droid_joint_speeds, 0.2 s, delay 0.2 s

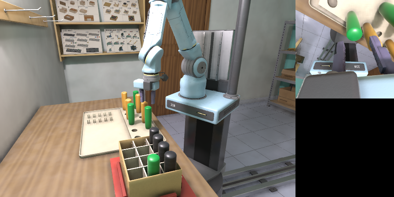R joints 16 25 26 126 -29 38 -1, 453 34 155, 0 1 -100, 26 -97 -1, 41. Torso joints 515. Camera 996 536 427, -68 -66 -33, -69 72 -2

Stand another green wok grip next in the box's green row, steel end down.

[-0.14, 0.21, -0.19, 0.08, -0.10, -0.34, 0.24, 0.43, 0.000]
